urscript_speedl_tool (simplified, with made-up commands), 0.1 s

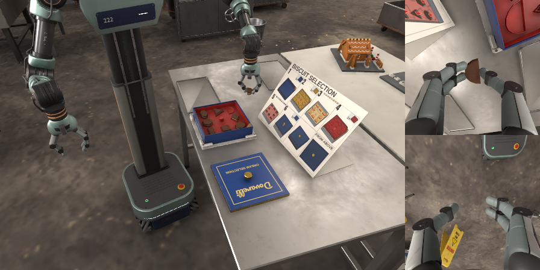R -489 669 723, 0 100 0, 90 0 44, 50, tips 0 -34 145, 12 33 146, -12 33 146. L 204 717 1167, 5 100 3, -97 5 23, 21, tips 0 20 146, 12 -17 146, -12 -18 147. Base. Camera 822, -2 65 76, 100 4 0

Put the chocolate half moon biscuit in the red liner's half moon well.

right: speedl(in_tool([0.004, 0.001, -0.002, 0.00, 0.00, 0.00]), a=5)
right: rq_move(155)
right: set_thumb([0.000, 0.000, 0.000])
right: set_index([0.000, 0.000, 0.000])
right: set_middle([0.000, 0.000, 0.000])
left: speedl(in_tool([0.155, 0.166, -0.011, 0.11, -0.02, -0.57]), a=5)
left: rq_move(242)
left: set_thumb([0.000, 0.000, 0.000])
left: set_index([0.000, 0.000, 0.000])
left: set_middle([0.000, 0.000, 0.000])
set_base([0.000, 0.000, 0.00])
